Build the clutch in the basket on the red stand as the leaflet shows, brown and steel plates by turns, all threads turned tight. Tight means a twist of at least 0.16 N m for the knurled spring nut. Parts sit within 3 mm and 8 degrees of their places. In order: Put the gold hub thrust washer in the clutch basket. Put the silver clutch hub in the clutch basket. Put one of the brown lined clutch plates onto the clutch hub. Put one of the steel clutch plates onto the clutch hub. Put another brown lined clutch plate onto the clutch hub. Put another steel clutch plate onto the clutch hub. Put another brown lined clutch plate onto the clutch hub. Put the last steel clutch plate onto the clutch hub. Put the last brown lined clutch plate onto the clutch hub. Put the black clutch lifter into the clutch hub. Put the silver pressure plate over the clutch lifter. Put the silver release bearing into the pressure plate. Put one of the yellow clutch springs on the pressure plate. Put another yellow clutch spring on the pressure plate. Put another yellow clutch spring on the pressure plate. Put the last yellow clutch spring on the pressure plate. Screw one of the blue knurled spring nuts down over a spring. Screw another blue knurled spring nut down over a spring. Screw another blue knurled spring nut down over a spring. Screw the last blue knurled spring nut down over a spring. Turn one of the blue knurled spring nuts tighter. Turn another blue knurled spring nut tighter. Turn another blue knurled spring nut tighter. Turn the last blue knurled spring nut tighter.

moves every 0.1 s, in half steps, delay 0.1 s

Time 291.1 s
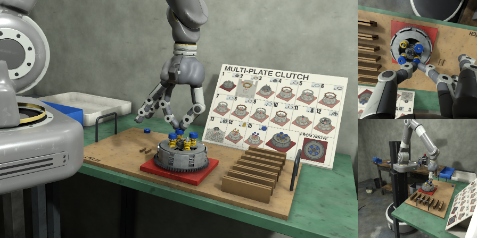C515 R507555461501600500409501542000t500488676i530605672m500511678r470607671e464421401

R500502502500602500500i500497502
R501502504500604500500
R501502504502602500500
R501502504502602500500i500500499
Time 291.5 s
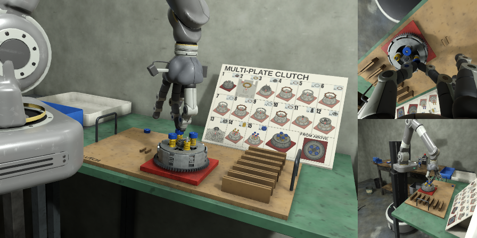C515 R507555461500600499475501597000t500488676i530600675m500510678r470608670e461421404

R503502504500604500500
R503502504500606500500
R502502502502608500500i500496501
R502502502502608500500e482500515
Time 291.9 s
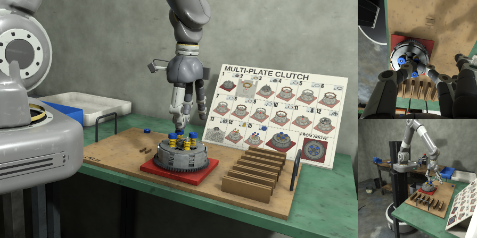C515 R508555461500600499552501586000t500488676i530599674m500510678r470608670e459421406

R502502502502606500500
R500502502502608498500
R500500502502608498500
R500500502502608498500
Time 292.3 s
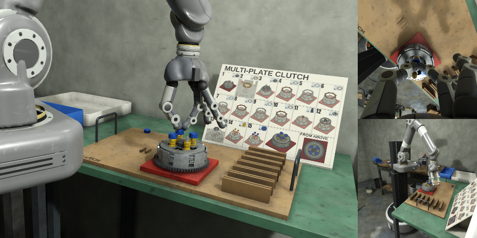C515 R508556460500600499595500530000t500488676i530595675m500510678r470608670e456421409

R500500502502606500500
R500500502502606500500
R500500502500606500500
R500500502500608498500
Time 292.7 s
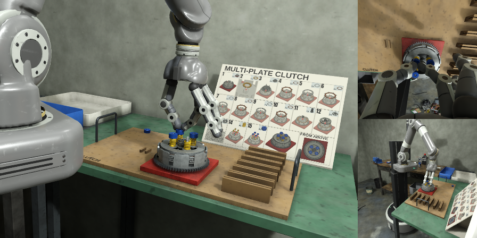C515 R508556460500600500588500452000t500488676i530595675m500510678r470608670e452421411

R500502502500608498500
R500502502502608500500
R500502502502606500500
R500502502500606498500
